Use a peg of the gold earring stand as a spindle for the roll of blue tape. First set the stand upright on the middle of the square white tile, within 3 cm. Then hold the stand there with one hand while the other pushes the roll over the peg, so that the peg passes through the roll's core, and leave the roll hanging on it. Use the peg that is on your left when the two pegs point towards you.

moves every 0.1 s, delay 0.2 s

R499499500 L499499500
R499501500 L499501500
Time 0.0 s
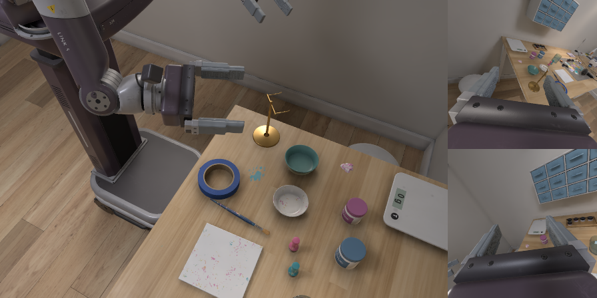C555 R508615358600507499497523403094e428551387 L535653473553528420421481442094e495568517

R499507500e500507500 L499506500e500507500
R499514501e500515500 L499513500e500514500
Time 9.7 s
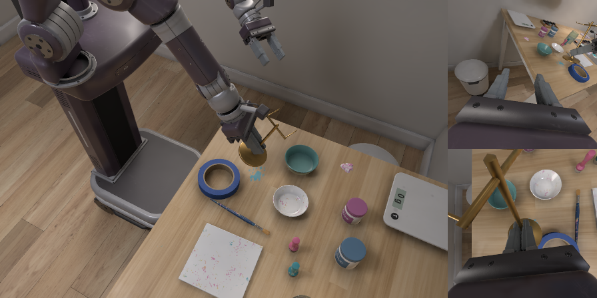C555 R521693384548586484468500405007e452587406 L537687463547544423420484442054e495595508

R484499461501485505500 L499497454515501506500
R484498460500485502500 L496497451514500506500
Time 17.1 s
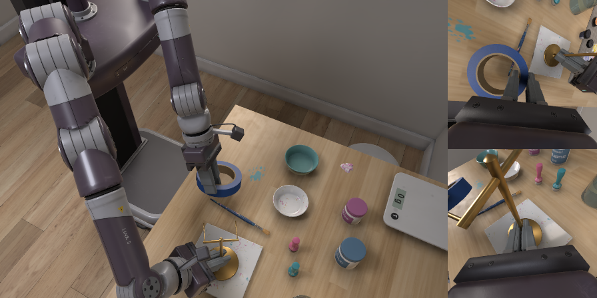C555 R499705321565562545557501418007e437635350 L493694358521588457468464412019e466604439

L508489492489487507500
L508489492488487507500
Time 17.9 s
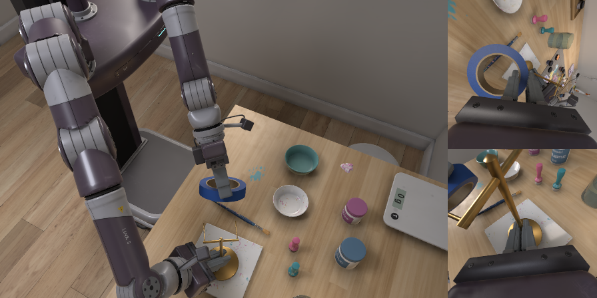C555 R499705321565562545557501418007e437635350 L501686350524574438513434426019e468605443

L507492495487490511500
L507492495488490511500
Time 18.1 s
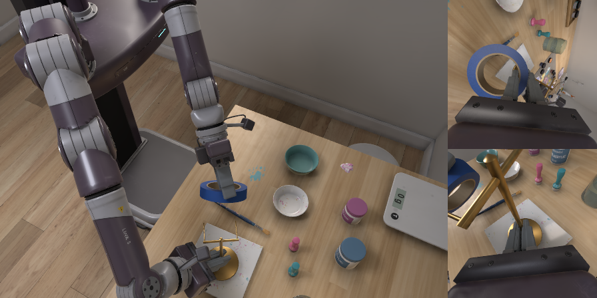C555 R499705321565562545557501418007e437635350 L502685349524570433523429434019e469606444

L507492495488491512500
L506493495487492512500
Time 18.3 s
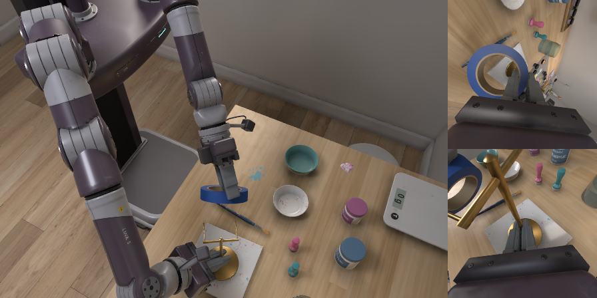C555 R499705321565562545557501418007e437635350 L504683348525566429534426443019e469607445

L505494495488493512500
L505494495489494511500
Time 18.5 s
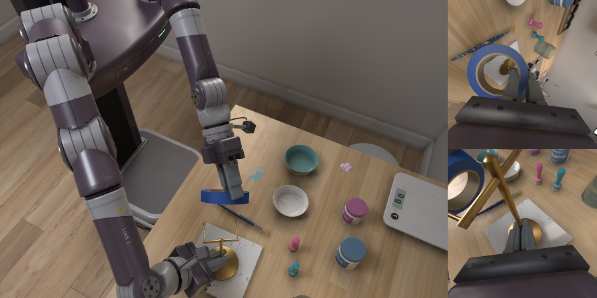C555 R499705321565561545557501418007e437635350 L506682346524562425545425452019e469614448

L505493495490494511500
L506494496489494511500
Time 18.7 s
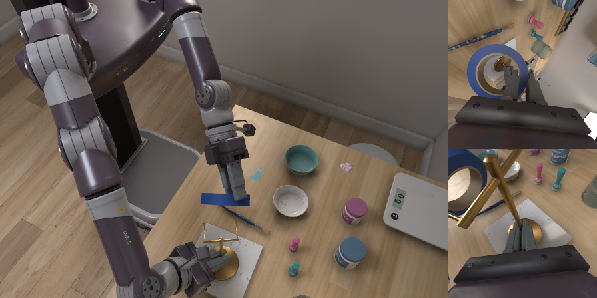C555 R499705321565561545557501418007e437635350 L507681345523558422553425461019e470619450

L507494496488494512500
L507495496488493513500
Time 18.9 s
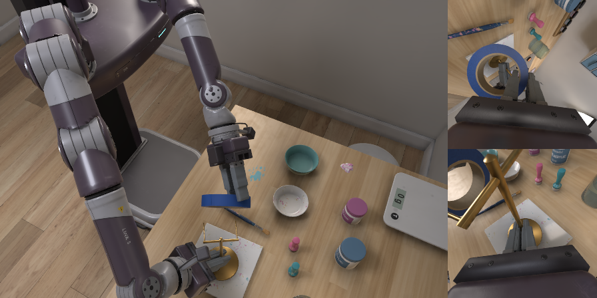C555 R499705321565561545557501418007e437635350 L508681344522554419561427468019e470620450

L507495495489494515500
L507495495489494515500
